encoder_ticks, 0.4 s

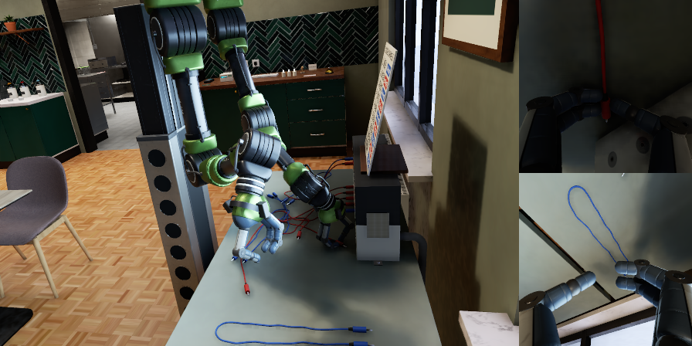R joints 45 -3 120 -34 -95 -114, 320 -538 211, 15 -6 -99, 47 88 2, 24, tips 0 -21 129, 12 20 130, -12 20 131. L joints -53 24 48 -46 -73 -70, 461 -152 0, 12 -6 -99, 78 63 6, 9, tips 0 14 128, 12 -12 129, -12 -12 131. Torso joints 725. Base. Camera 510 -1214 679, -24 90 -36, 97 21 -11
2563,2012,3417,1657,971,753,24,0,-21,129,12,20,130,-12,20,131,1439,2322,2590,1525,1218,1247,9,0,14,128,12,-12,129,-12,-12,131,725,0,0,2048

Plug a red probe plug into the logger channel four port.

2562,2013,3417,1657,969,753,25,0,-21,130,12,20,131,-12,20,131,1440,2322,2577,1523,1226,1255,1,0,8,125,12,-8,128,-12,-6,128,725,0,0,2048
